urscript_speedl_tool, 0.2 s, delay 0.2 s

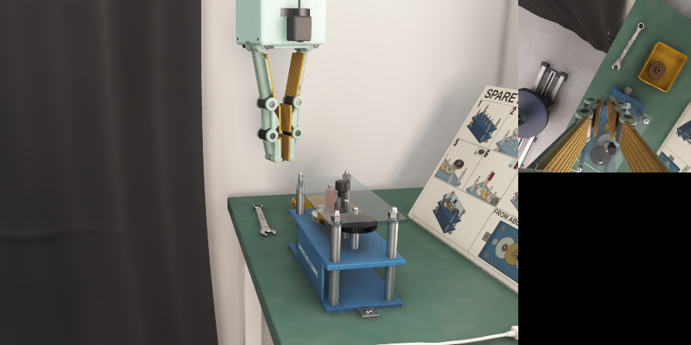R 33 183 871, 0 100 0, 86 0 51, 12. Base. Camera 370, 0 25 97, 100 0 0

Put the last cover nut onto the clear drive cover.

speedl(in_tool([-0.030, 0.034, 0.000, 0.00, 0.00, -1.54]), a=5)
rq_move(255)
set_base([0.000, 0.000, 0.00])
